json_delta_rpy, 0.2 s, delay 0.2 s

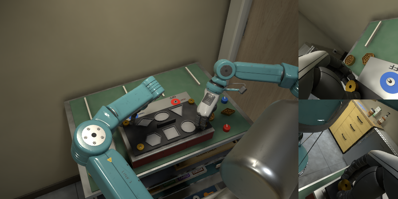R 468 -76 936, 1 0 -100, -45 89 0, 20, tips 14 29 125, 24 64 125, 7 64 126. L 591 203 936, 1 0 -100, -37 -93 0, 21, tips 15 -28 125, 23 -64 125, 7 -64 126. Base. Camera 14 309 1683, 64 -23 -73, -37 -93 -3

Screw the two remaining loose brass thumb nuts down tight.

{"right": {"position": {"x": 0.2, "y": -0.4, "z": 0.6}, "rotation": {"roll": 0.0, "pitch": -0.3, "yaw": -19.1}, "grip": 0.03, "thumb": {"thumb_x": 1.0, "thumb_y": 6.1, "thumb_z": -3.3}, "index": {"index_x": -0.9, "index_y": -2.6, "index_z": -1.0}, "middle": {"middle_x": -0.1, "middle_y": -2.6, "middle_z": -2.1}}, "left": {"position": {"x": -0.5, "y": 0.5, "z": -0.2}, "rotation": {"roll": 0.0, "pitch": 0.1, "yaw": -19.0}, "grip": 0.03, "thumb": {"thumb_x": 0.7, "thumb_y": -13.1, "thumb_z": -4.6}, "index": {"index_x": -1.0, "index_y": 7.1, "index_z": -2.2}, "middle": {"middle_x": -0.2, "middle_y": 5.3, "middle_z": -2.6}}}
